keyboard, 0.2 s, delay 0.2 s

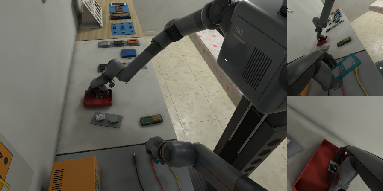R -236 776 775, 0 100 0, -100 0 6, 26, tips 17 17 108, 27 76 109, 6 44 74, -13 40 66. L 71 704 376, 1 100 0, 53 0 -85, 43, tips 18 -16 123, 26 -76 124, 6 -75 124, -14 -43 57. Base. Camera 783, 1 70 71, 100 -2 0

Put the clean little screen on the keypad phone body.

R> d5 r22 s8 e4 L> x15 thumb -2 0 0
